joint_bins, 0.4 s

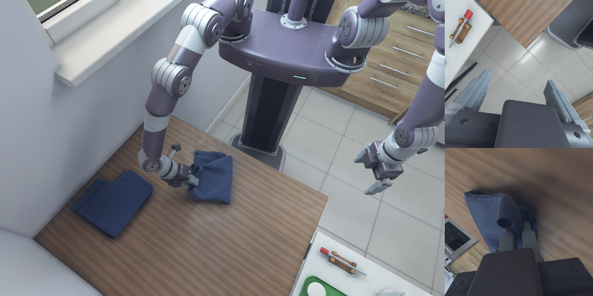R joints 15 90 14 47 35 54 -56, 471 -189 41, -18 52 -83, 20 -81 -55, 16. L joints 27 17 43 98 0 22 -96, 362 339 262, 0 0 -100, -94 -34 0, 94. Torso joints 879. Base. Camera 807 15 957, -49 -14 -86, -32 95 3

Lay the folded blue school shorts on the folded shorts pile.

128 126 128 129 127 129 129 98 128 128 128 128 128 128 128 255 128 128 128 128
